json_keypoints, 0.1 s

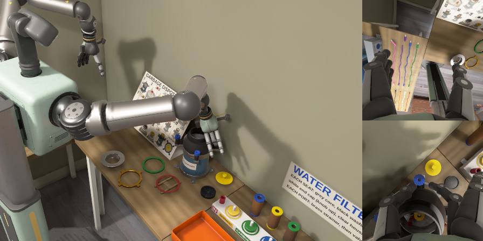R 621 -440 200, 27 -30 -92, -76 -65 -1, 27, tips 0 -24 145, 23 101 130, 0 20 146, -23 101 130. L 478 238 347, -1 -1 -100, 0 -100 1, 126, tips 0 76 145, 23 -74 147, 0 -74 147, -23 -74 147. Base. Camera -437 -1033 1201, 64 48 -60, 64 -76 7
{"right": {"points": [589.1, -404.7, 310.2, 639.1, -425.2, 200.5, 603.7, -455.4, 199.9], "thumb": [0.0, -23.8, 145.0], "index": [23.0, 101.4, 130.3], "middle": [0.0, 20.4, 145.8], "ring": [-23.0, 101.2, 130.5]}, "left": {"points": [478.9, 238.5, 467.2, 478.2, 164.8, 347.6, 478.2, 310.9, 346.8], "thumb": [0.0, 75.7, 144.9], "index": [23.0, -74.0, 146.6], "middle": [0.0, -74.0, 146.6], "ring": [-23.0, -74.0, 146.6]}, "base": [0.0, 0.0, 0.000]}

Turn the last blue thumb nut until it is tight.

{"right": {"points": [589.4, -418.1, 310.5, 639.7, -438.1, 200.8, 603.9, -468.7, 200.1], "thumb": [0.0, -23.5, 144.8], "index": [23.0, 103.2, 128.4], "middle": [0.0, 21.5, 146.4], "ring": [-23.0, 102.6, 129.1]}, "left": {"points": [476.6, 236.4, 468.6, 476.0, 162.9, 348.9, 476.1, 309.0, 348.2]}, "base": [0.2, 0.2, 0.001]}
